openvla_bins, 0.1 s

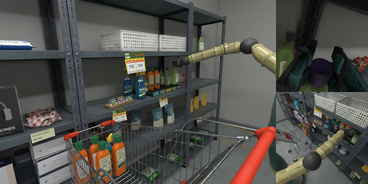R 402 -300 1670, -18 -5 98, 98 -8 18, 28. Base. Camera 709, -4 -98 -21

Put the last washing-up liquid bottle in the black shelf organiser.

124 127 133 128 128 128 0 128 128 128
